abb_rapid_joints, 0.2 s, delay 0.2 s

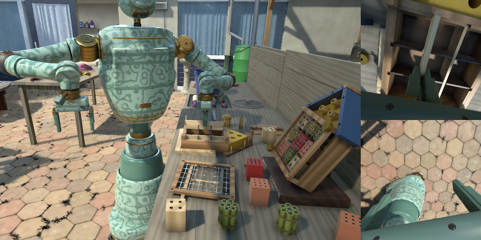R joints 62 75 -68 128 111 -105 97, 346 -330 164, 0 0 -100, -20 -98 0, 110. L joints 27 53 -43 131 100 -127 -15, 322 251 95, 0 0 -100, 88 -47 0, 5. Torso joints 382. Base. Camera 1301 -296 514, -87 37 -34, 39 92 1
T_ROB_R: MoveAbsJ [62.2,75.4,-68.4,128.1,110.6,-105.4,96.6], vmax, fine, tool0;
T_ROB_R: g_MoveTo 110.0;
T_ROB_L: MoveAbsJ [27.5,53.2,-42.6,130.6,99.8,-126.7,-15.3], vmax, fine, tool0;
T_ROB_L: g_MoveTo 5.0;
Set_torso [382.4];
Set_base [0.0,0.0,0.0];

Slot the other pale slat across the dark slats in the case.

T_ROB_L: MoveAbsJ [25.7,52.6,-42.3,129.7,97.1,-125.2,-17.3], vmax, fine, tool0;
T_ROB_L: g_MoveTo 0.0;
Set_base [0.0,0.2,0.0];
